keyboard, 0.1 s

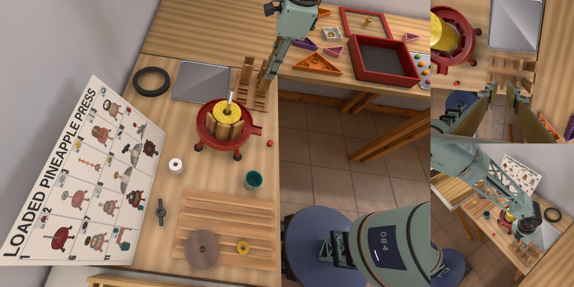R 242 527 563, 0 100 -1, 17 1 99, 28. Base. Camera 680, 7 89 44, 100 -8 0

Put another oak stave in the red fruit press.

> f1
